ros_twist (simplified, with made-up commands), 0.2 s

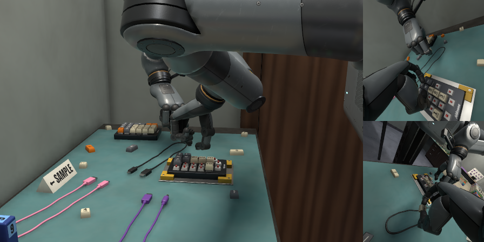R 528 -258 56, 0 1 -100, -64 77 1, 4, tips 17 31 107, 25 60 109, 6 45 66, -13 41 59. L 445 -133 60, 1 1 -100, -90 43 0, 9, tips 17 -29 108, 26 -64 109, 6 -44 75, -13 -40 67. Camera 243 672 348, 26 -93 -26, -96 -27 0

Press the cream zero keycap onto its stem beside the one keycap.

right_twist: {linear: {x: -0.101, y: 0.149, z: 0.003}, angular: {x: 0.00, y: -0.01, z: 0.92}}
right_gripper: {position: 0.000}
right_thumb: {thumb_x: 0.000, thumb_y: 0.000, thumb_z: 0.000}
right_index: {index_x: 0.000, index_y: 0.000, index_z: 0.000}
right_middle: {middle_x: 0.000, middle_y: 0.000, middle_z: 0.000}
right_ring: {ring_x: 0.000, ring_y: 0.000, ring_z: 0.000}
left_twist: {linear: {x: -0.140, y: -0.257, z: 0.000}, angular: {x: 0.02, y: 0.01, z: -1.18}}
left_gripper: {position: 0.009}
left_thumb: {thumb_x: 0.000, thumb_y: 0.000, thumb_z: 0.000}
left_index: {index_x: 0.000, index_y: 0.000, index_z: 0.000}
left_middle: {middle_x: 0.000, middle_y: 0.000, middle_z: 0.000}
left_ring: {ring_x: 0.000, ring_y: 0.000, ring_z: 0.000}
